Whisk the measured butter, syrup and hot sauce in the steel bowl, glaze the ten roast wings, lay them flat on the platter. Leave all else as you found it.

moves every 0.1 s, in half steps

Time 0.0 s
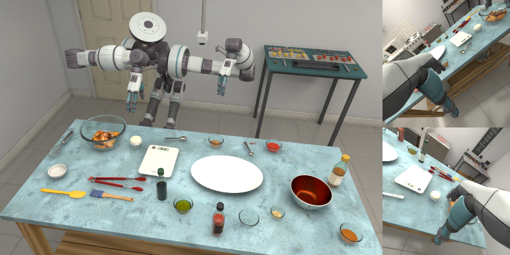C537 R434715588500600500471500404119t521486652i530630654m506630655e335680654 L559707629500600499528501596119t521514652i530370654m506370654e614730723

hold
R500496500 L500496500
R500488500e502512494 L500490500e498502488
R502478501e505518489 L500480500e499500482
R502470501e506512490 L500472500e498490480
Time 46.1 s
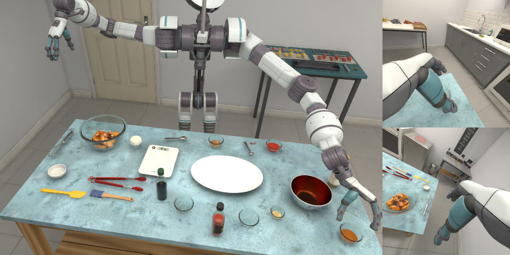C537 R340650608500600500467500405119t521486652i530630654m506630655e374656724 L674730412482576438404500528104t521505653i530380655m506380654e652676568

L504548500
L506562501
L505558499
L504554500
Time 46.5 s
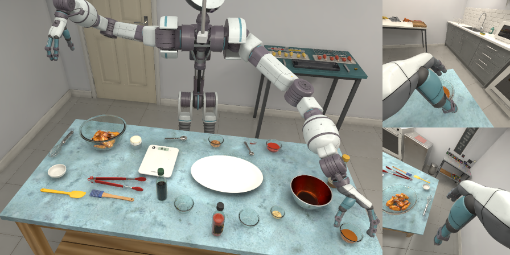C537 R340650608500600500467500405119t521486652i530630654m506630655e374656724 L675742412482577438404500528104t521505653i530380655m506380654e649680567

L502552501
L498548499
L500544500e478512490
L500526500
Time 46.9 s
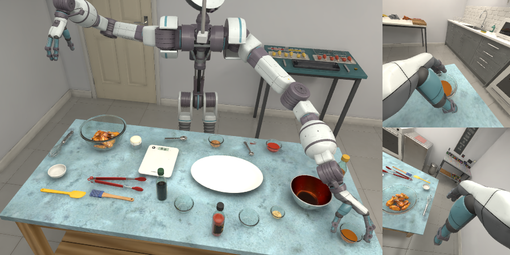C537 R340650608500600500467500405119t521486652i530630654m506630655e374656724 L675751412482577438404500528104t521505653i530380655m506380654e644684565

L502510501
hold
hold
hold
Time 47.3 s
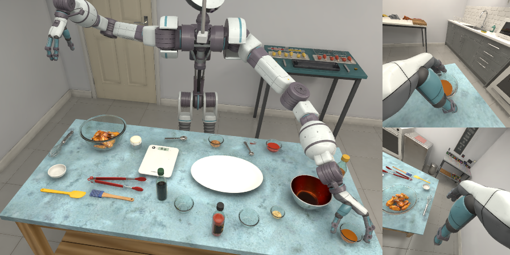C537 R340650608500600500467500405119t521486652i530630654m506630655e374656724 L675752413482576438404500528104t521505653i530380655m506380654e644684565

Lt500495500i500503500m500504500
Lt500491500i500507500m500507500
Lt500489500i500510500m500510500
Lt500489500i500511500m500511500
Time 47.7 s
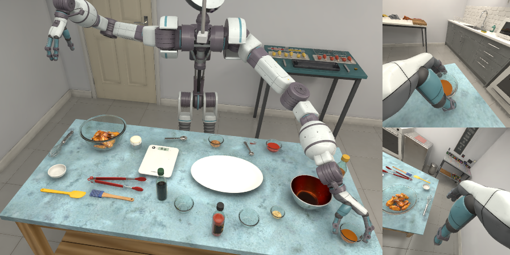C537 R340650608500600500467500405119t521486652i530630654m506630655e374656724 L675752412482577438404500528086t521495653i530389655m506388654e644684565

Lt500489500i500511500m500511500
Lt500488500i500510500m500511500
Lt500490500i500498500m500511500
Lt500495500i500502500m500499500
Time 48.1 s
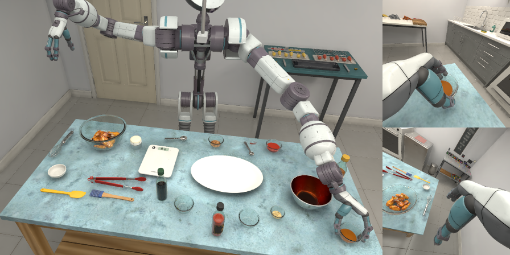C537 R340650608500600500467500405119t521486652i530630654m506630655e374656724 L675752412482577438404500528073t522489653i530394655m506397655e644684565

Lt500488500i500507500m500501500
Lt500482499i499512500m500504499
L500490500t501483499
L500476500t501482498i499513499m500508498
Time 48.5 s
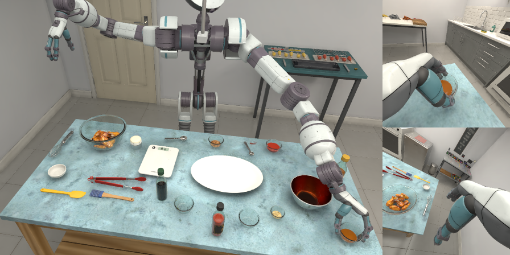C537 R340650608500600500467500405119t521486652i530630654m506630655e374656724 L675751412482577438404500528071t521487653i530395655m506395655e644684565

L500454500m500508499
L500438500
L500430500i500511499
L500434500
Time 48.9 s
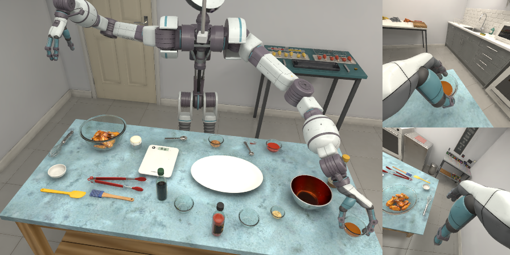C537 R340650608500600500467500405119t521486652i530630654m506630655e374656724 L675739412482576438404500528070t521487653i530397654m505397654e649680567

L498452499e518474506
L500478500
hold
hold
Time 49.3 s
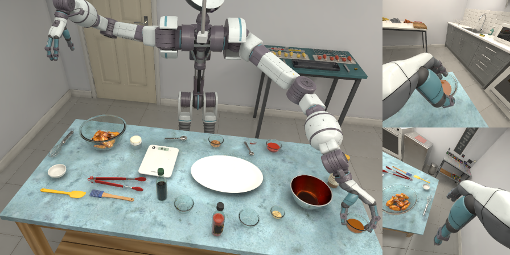C537 R340650608500600500467500405119t521486652i530630654m506630655e374656724 L675735412482577438404500528070t521487653i530398654m505397654e651677568

hold
hold
hold
L499498502
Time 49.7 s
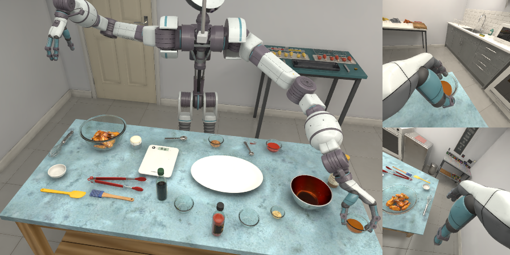C537 R340650608500600500467500405119t521486652i530630654m506630655e374656724 L675734412482576438404500528070t521487653i530398654m505397654e651677568

hold
hold
hold
L494482526500512500500
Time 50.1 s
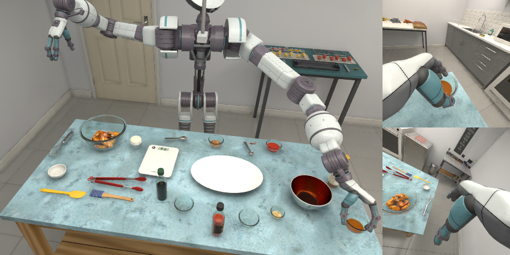C537 R340650608500600500467500405119t521486652i530630654m506630655e374656724 L675734413482577438404500529070t521487653i530398654m505397654e651677568

L486464555500524500500
L487446581500534500500
L481444591502538501500
L481446595501542503500e591460602
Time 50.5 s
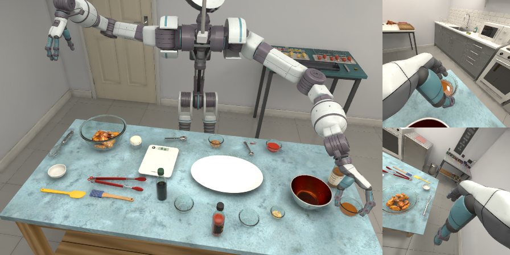C537 R340650608500600500467500405119t521486652i530630654m506630655e374656724 L671724428469577444413501549070t522487653i530398654m505397654e668673584

L476454595501542503500e580456601
L476476600501542503500e570462597
L472498602501544503500
L476518604501544503500t500481499m501507499
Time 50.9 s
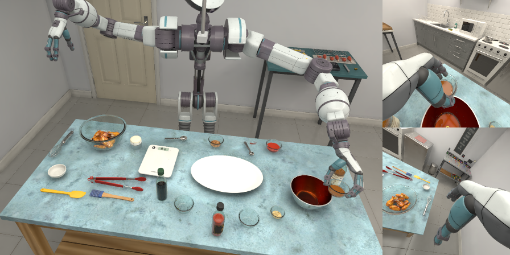C537 R340651608500600500467500405119t521486652i530630654m506630655e374656724 L665721448455577455430501572070t522487653i530398654m505397654e683666603

L478524601502542501500
L478526592505538496500
L478524577509532489500
L482516550515522479500
